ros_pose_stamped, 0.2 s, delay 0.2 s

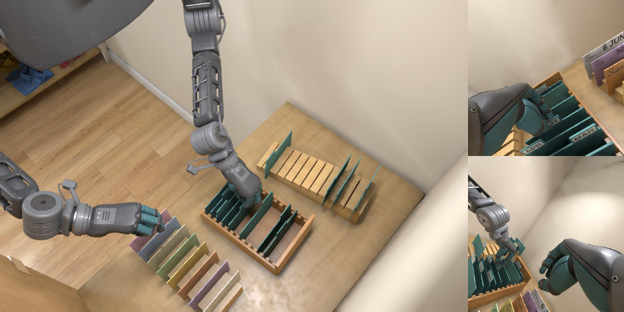R 331 -177 300, 36 35 -86, 61 61 50, 10, tips 15 34 124, 24 59 125, 6 59 126, -10 40 66. L 381 57 124, 7 -2 -100, -99 -12 -7, 0, tips 15 -39 124, 24 -54 125, 7 -54 125, -10 -43 56. Base. Camera 693 -222 1063, -40 33 -86, 71 70 -7
right_pose: {position: {x: 0.3314, y: -0.1775, z: 0.3002}, orientation: {x: 0.371, y: 0.892, z: 0.239, w: 0.101}}
right_gripper: {position: 0.0096}
right_thumb: {thumb_x: 0.0151, thumb_y: 0.0342, thumb_z: 0.1244}
right_index: {index_x: 0.0237, index_y: 0.0587, index_z: 0.1252}
right_middle: {middle_x: 0.0059, middle_y: 0.0588, middle_z: 0.1256}
right_ring: {ring_x: -0.0101, ring_y: 0.0402, ring_z: 0.0663}
left_pose: {position: {x: 0.3812, y: 0.0569, z: 0.1237}, orientation: {x: -0.749, y: 0.661, z: -0.032, w: 0.016}}
left_gripper: {position: 0.0000}
left_thumb: {thumb_x: 0.0154, thumb_y: -0.0392, thumb_z: 0.1243}
left_index: {index_x: 0.0240, index_y: -0.0536, index_z: 0.1254}
left_middle: {middle_x: 0.0067, middle_y: -0.0545, middle_z: 0.1245}
left_ring: {ring_x: -0.0099, ring_y: -0.0427, ring_z: 0.0557}
base: {forward: 0.0000, left: 0.0000, turn_left: 0.000}

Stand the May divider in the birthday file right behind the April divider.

right_pose: {position: {x: 0.3315, y: -0.1775, z: 0.3002}, orientation: {x: 0.371, y: 0.892, z: 0.239, w: 0.101}}
right_gripper: {position: 0.0094}
right_thumb: {thumb_x: 0.0151, thumb_y: 0.0347, thumb_z: 0.1240}
right_index: {index_x: 0.0237, index_y: 0.0592, index_z: 0.1249}
right_middle: {middle_x: 0.0059, middle_y: 0.0583, middle_z: 0.1251}
right_ring: {ring_x: -0.0102, ring_y: 0.0399, ring_z: 0.0666}
left_pose: {position: {x: 0.3815, y: 0.0568, z: 0.1239}, orientation: {x: -0.749, y: 0.661, z: -0.032, w: 0.016}}
left_gripper: {position: 0.0077}
left_thumb: {thumb_x: 0.0154, thumb_y: -0.0352, thumb_z: 0.1243}
left_index: {index_x: 0.0238, index_y: -0.0590, index_z: 0.1253}
left_middle: {middle_x: 0.0067, middle_y: -0.0585, middle_z: 0.1245}
left_ring: {ring_x: -0.0098, ring_y: -0.0419, ring_z: 0.0562}
base: {forward: -0.0002, left: 0.0000, turn_left: 0.000}
